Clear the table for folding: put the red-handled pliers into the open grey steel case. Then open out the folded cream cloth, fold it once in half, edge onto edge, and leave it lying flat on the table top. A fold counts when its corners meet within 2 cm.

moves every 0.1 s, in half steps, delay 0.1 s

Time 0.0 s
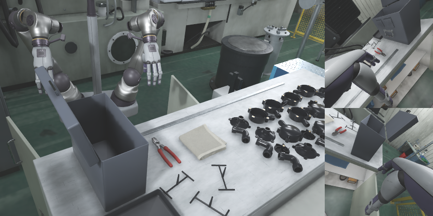C535 R392645490500600500527500404106t516488636i528615637m505616638r482616634 L494644520499600500472500596106t517512636i528385637m505384638r482384634

hold
Lm500501500
Lm500519500r501510502
Lm500542495r504541499
Lm500565476r506569479
Li500501500m500560461r505569459
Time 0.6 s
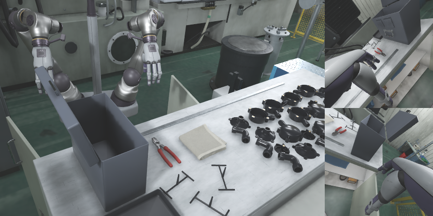C535 R392645490500600500527500404106t516488636i528615637m505616638r482616634 L494644520499600500472500596090t517512636i528385637m505426633r486424633

Lr503543463
hold
Lr500505490
Li500501500r500503491
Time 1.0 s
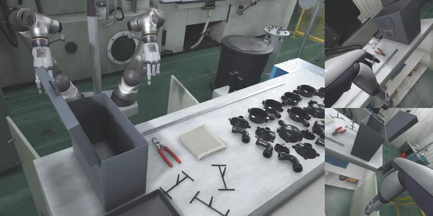C535 R392645490500600500527500404106t516488636i528615637m505616638r482616634 L494644520499600500472500596071t517512636i528386637m505463599r489467595

L506504487500506497500t500494501i499509501
L513512467498512496500t500489501i499514501
L523520442498522493500t500487501i499514501
L533528419497532488500t500488500i499512499
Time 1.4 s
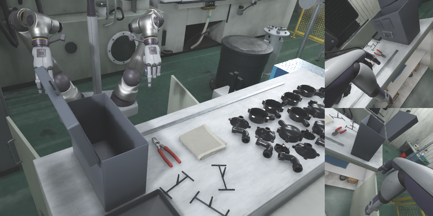C535 R392645490500600500527500404106t516488636i528615637m506616638r482616634 L497646512502600499481502598055t517502637i527399638m506463599r489469588

L539534406494536485500t500490498i499511490
L540534404491536485500t500490493i499511484
L538536403492536484500t500489484i499512478
L540536404491534483500t500487481i499511484
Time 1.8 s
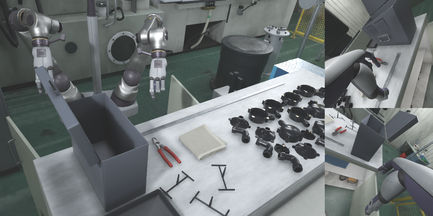C535 R392645490500600500527500404106t516488636i528615637m505616638r482616634 L506654491512599492510506599032t517488630i526414623m506463599r489469588

L539536406490534484500t500489485i499511491
L540538404488534483500t500490490i499510497
L539540406489532481500t500490495i500506499
L539540406488532480500t500496498i500504500
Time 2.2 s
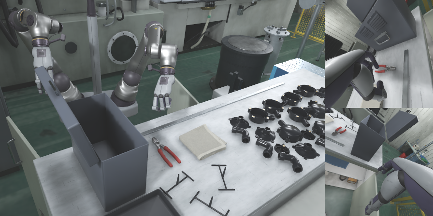C535 R392645490500600500527500404106t516488636i528615637m505616638r482616634 L515662469521596481536511593012t517474614i525427614m506463599r489469588

L538542407486532482500t500496499
L540542407485530480500i500504498m500501498r500501499
L540544407485530478500t500499500i500501500m500500499r500501500
L539546409485530478500t500499499i500502499m500500499r500500499
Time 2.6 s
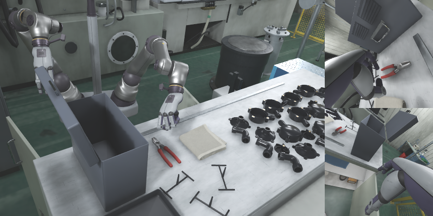C535 R392645490500600500527500404106t516488636i528615637m506616638r482616634 L523671448529589465558513580007t517470613i525430613m506464598r489470588

L534544422485526480500i500498501m500500501r500499501
L524534440487520487500
L514518466491512493500
L507510485
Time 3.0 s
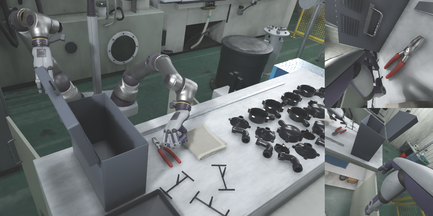C535 R392645490500600500527500404106t516488636i528615637m506616638r482616634 L529679434531582452571513569007t517470612i525428614m505464599r489469588

hold
Lt500500501
hold
hold
L501510493498500499500
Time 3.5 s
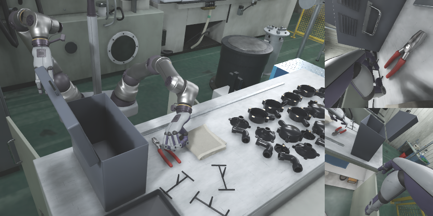C535 R392645490500600500527500404106t516488636i528615637m506616638r482616634 L529679433531582452571513569007t517470613i525428614m505464599r489469589

L502524484
L502538478
L502544478500502500500
L501540488
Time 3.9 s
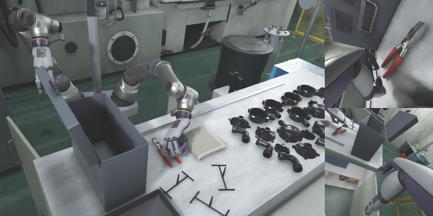C535 R392645490500600500527500404106t516488636i528615637m506616638r482616634 L529686429531581451572513568007t517470613i525428614m506464599r489469589

L501534496502502501500
L500524500
L501516498503500500500
hold
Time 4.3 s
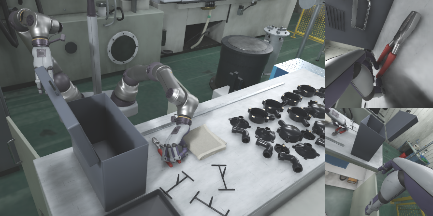C535 R392645490500600500527500404106t516488636i528615637m505616638r482616634 L529690429530582451572514568007t517470613i525428613m505464599r489469589

L500514500
Li500500502
hold
L502512501
L502510501i500500503
L500506500i500500502
Li500500502
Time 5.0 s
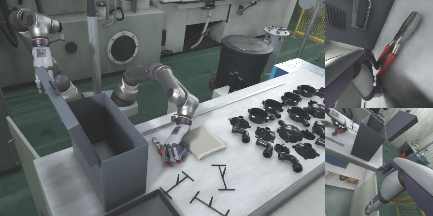C535 R392645490500600500527500404106t516488636i528615637m505616638r482616634 L529690429530582451572514568007t517470613i525428614m505464599r489469589

hold
hold
Lt500495500i500506500
hold
hold
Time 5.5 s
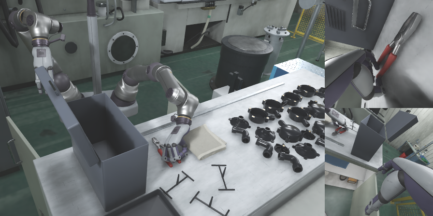C535 R392645490500600500527500404106t516488636i528615637m506616638r482616634 L529690429530582451572514568003t517467613i525431615m505464599r489469589

Lt500502499i500506499
Li500505500
Li500505500
Lt500501500i500505500
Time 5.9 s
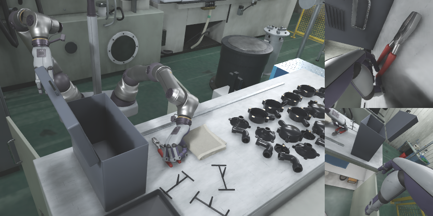C535 R392645490500600500527500404106t516488636i528615637m506616638r482616634 L529690429530582452572513568001t517468613i524437614m505464599r489469589

Li500505500
Li500500499
Lt500498500i500501499m500500498r500501498
Lt500496499i500502498m500502495r500502495
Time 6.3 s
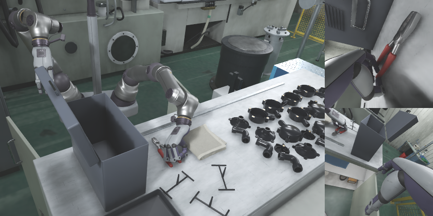C535 R392645490500600500527500404106t516488636i528615637m506616638r482616634 L529691429531582452572513568000t517468613i524440613m505464599r489469588

Lt501494498i500505498m500502495
Lm500502495r500501495
Lt500495498i499505498m500502495r500501495
Lm500502495r500501495
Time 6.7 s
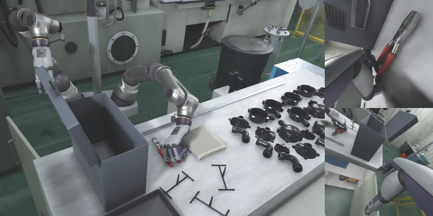C535 R392645490500600500527500404106t516488636i528615637m506616638r482616634 L529691429531582452572513568000t518464613i524440613m506466592r489471582

Lm500502495r500501495
Lm500501495r500501495
Lm500501495r500501495
Lm500501495r500501495
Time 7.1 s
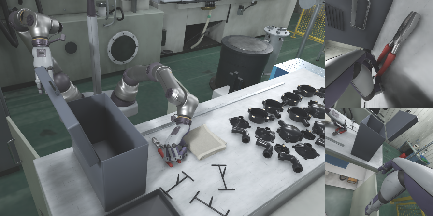C535 R392645490500600500527500404106t516488636i528615637m505616638r482616634 L529690429531582452572513568000t518463613i524440614m505468586r489472576

L501500498m500501495r500500495
L500494500497500500500
L499480502496498499500i500507496m500500497
L498460506496498499500t500499498i500505497m500499497
